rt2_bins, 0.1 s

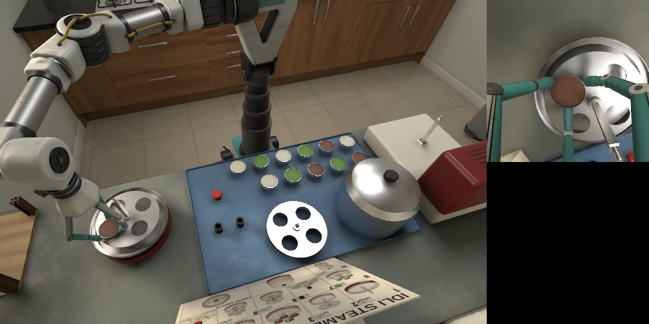R 528 -656 91, -1 0 -100, -49 87 1, 48, tips 0 -31 199, 28 15 199, -25 15 199. Base. Camera 922 -424 734, -58 21 -79, 36 93 -1

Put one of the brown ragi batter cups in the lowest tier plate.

0 128 128 128 128 128 128 206 128 128 128 128 128 128 128 128 128 128 128 128
